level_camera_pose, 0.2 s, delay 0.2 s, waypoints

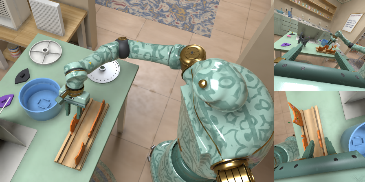R -176 986 507, -10 94 -32, -95 0 30, 35. L 176 824 41, -84 7 54, 53 -13 84, 110. Base. Camera 1112, 7 84 54, 100 -9 0
R456746377490594468405500530035 L544706260416507554553487584110 B500500500

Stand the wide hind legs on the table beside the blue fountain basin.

R456753377489594468405500532035
